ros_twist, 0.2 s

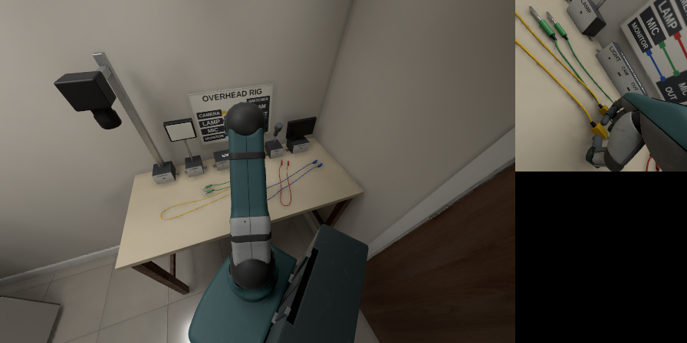R 323 -374 868, -14 -18 -97, 78 -62 0, 12, tips 18 28 107, 17 66 108, 6 43 74. Base. Head -59 47. Camera -19 105 1629, 36 -59 -73, -86 -52 0

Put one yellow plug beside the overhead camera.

twist: {linear: {x: 0.000, y: 0.000, z: 0.000}, angular: {x: 0.00, y: 0.00, z: 0.00}}
gripper: {position: 0.007}
thumb: {thumb_x: 0.002, thumb_y: 0.029, thumb_z: 0.000}
index: {index_x: 0.007, index_y: -0.027, index_z: 0.000}
middle: {middle_x: 0.000, middle_y: 0.000, middle_z: 0.000}
cmd_vel: {linear: {x: 0.000, y: 0.000}, angular: {z: 0.00}}
head: {pan: 0.00, tilt: 0.00}
